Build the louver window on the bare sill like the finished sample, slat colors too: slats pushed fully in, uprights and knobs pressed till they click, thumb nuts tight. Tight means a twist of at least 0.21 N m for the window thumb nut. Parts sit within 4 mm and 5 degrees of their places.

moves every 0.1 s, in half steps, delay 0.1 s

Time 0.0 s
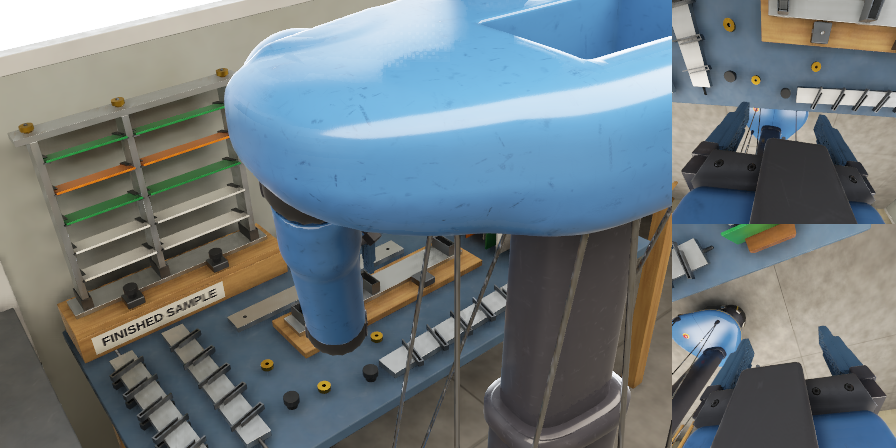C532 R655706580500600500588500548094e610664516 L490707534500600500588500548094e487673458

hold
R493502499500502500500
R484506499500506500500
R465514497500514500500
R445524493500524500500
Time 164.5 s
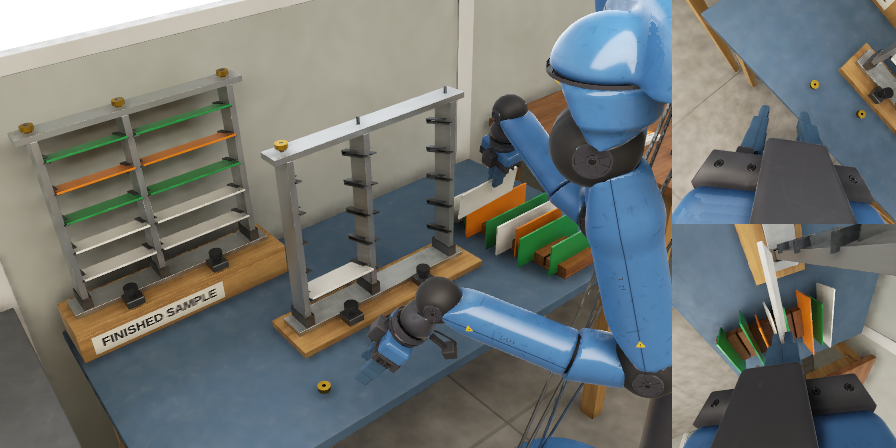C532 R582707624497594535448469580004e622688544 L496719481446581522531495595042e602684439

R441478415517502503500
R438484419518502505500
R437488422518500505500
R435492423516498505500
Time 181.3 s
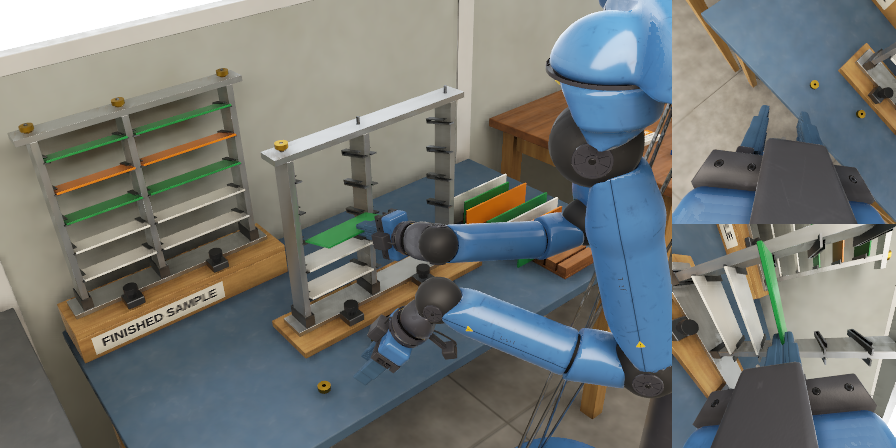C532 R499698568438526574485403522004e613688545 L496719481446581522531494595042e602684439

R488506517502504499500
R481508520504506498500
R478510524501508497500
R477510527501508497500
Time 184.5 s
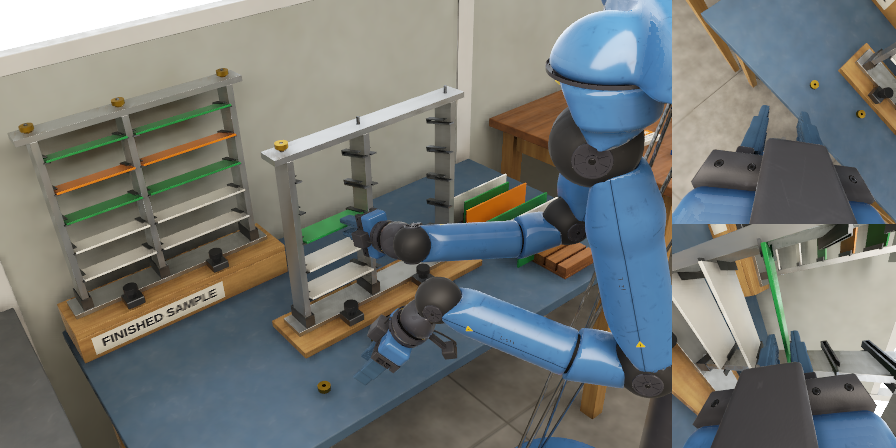C532 R491702578444526579485403521020e603687544 L496719481446581522531494595042e602684439

R568508516484502486500
R584516539477504480500
R595520553473502477500
R601524562471502477500
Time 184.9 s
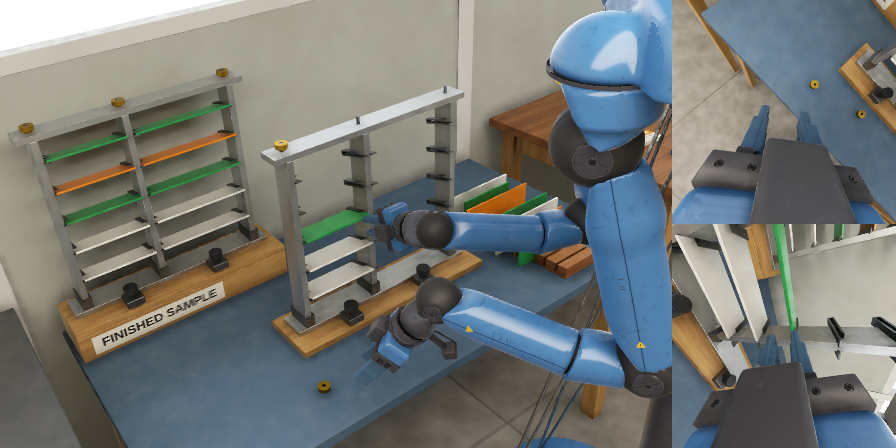C532 R506703580448541575476409532020e615688546 L496719481446581522531494595042e602684439

R602524563471502477504
R602522563473504477500
R601522564476506478500
R600524567476506478500
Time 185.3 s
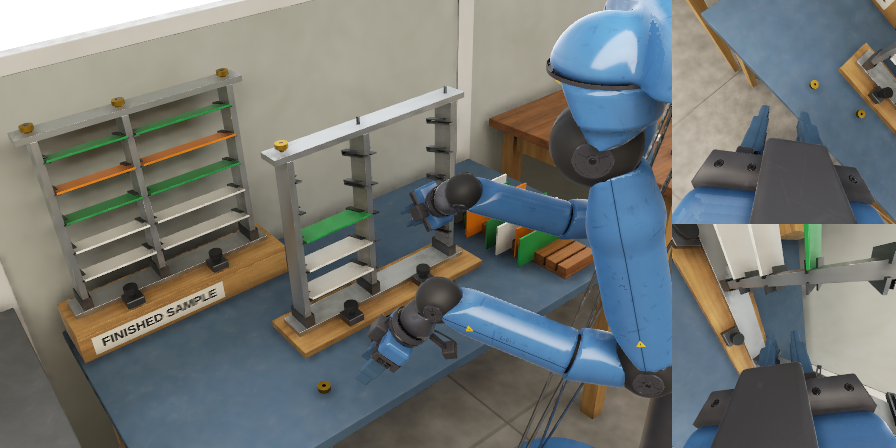C532 R526708592457562565462422550020e631688546 L496719481446581522531494595042e602684439

R600526567476504478500
R601526566476504478500
R602524563477506480500
R603524561478504482500
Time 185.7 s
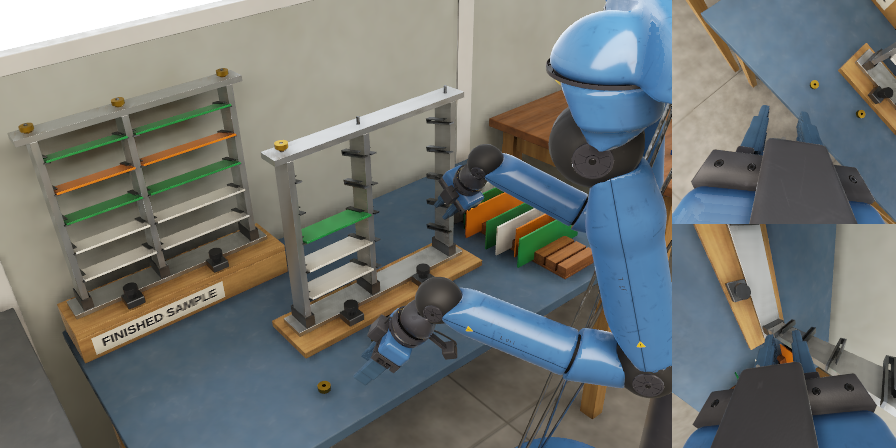C532 R552714608472581551452442566024e634687539 L496719481446581522531494595042e602684439

R603524561479502484500
R603524561480502486500
R605526560478502486500
R606528557477502485500
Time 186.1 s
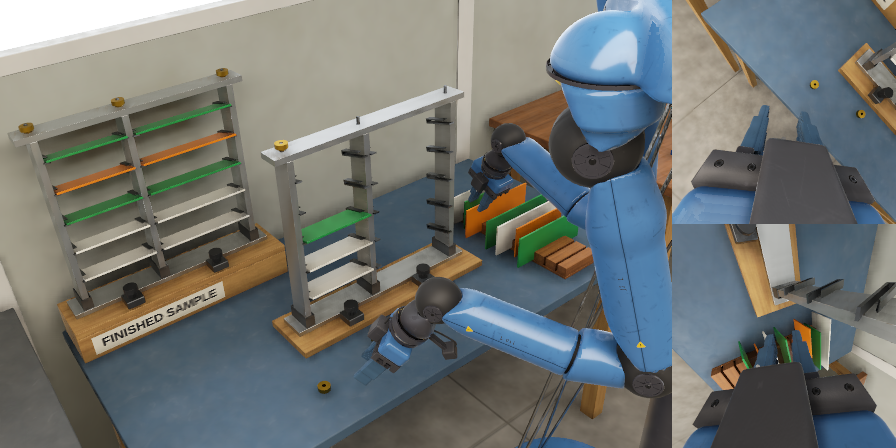C532 R575719621482591537447460575024e628687536 L496719481446581522531494595042e602684439

R607526554477500485500
R607528554477500485500
R606528553475500485500
R605530551475500485500
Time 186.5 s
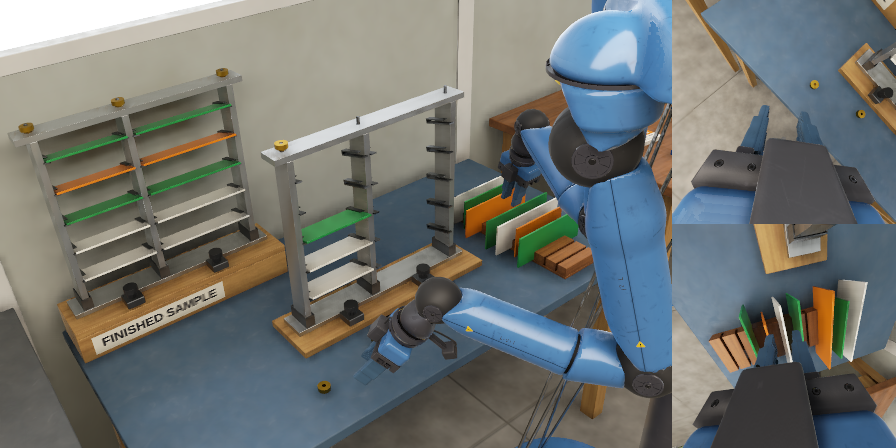C532 R598725633491598519444479580024e621688547 L496719481446581522531494595042e602684439

R595532545478500486500
R572536534482500491500
R547540524488500493500
R523546511
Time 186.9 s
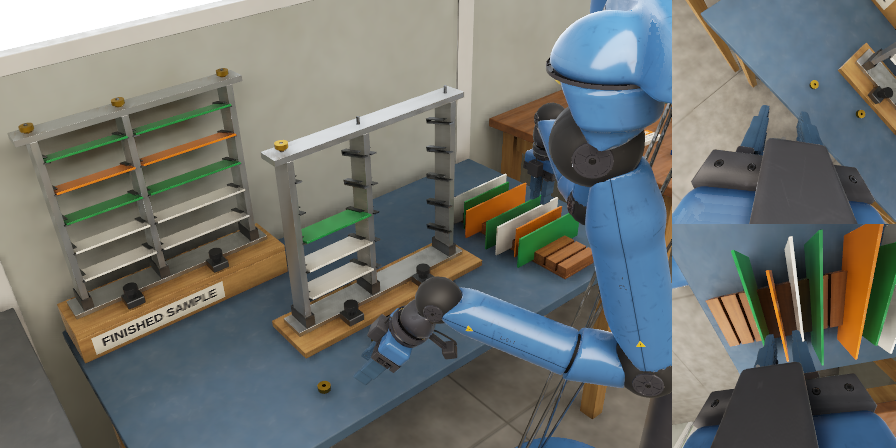C532 R617731642497600504442495582024e620687562 L496719481446581522531494595042e602684439

R506542504
R500526500
R498512501
hold
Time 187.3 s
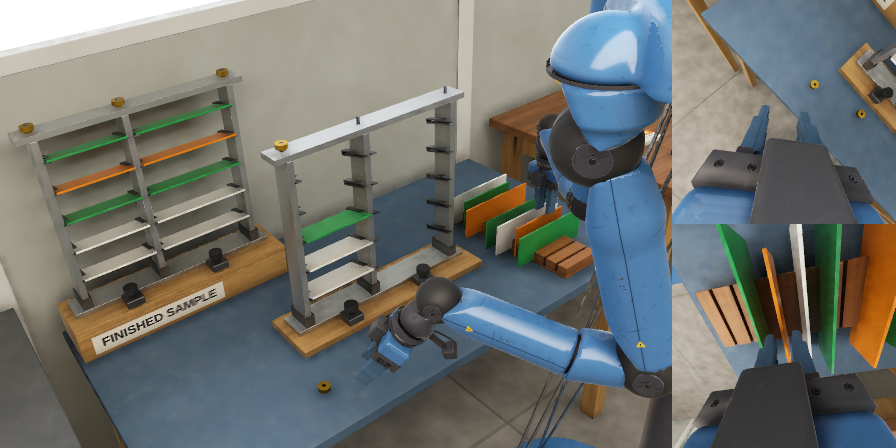C532 R621741644500600500442500582024e621687564 L496719481446581522531494595042e602684439

hold
hold
R502508499
R502516499
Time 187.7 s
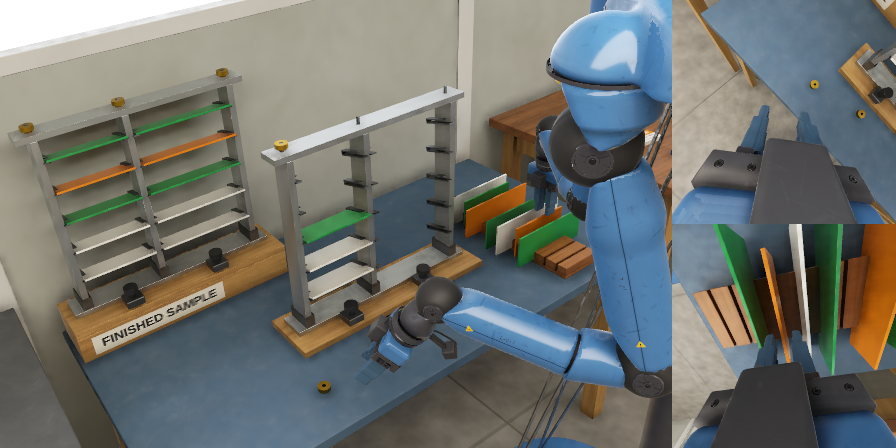C532 R621742644500600500442500582024e621687564 L496719481446581522531495595042e602684439

R499522498
R499526498
R500524500
R500518500
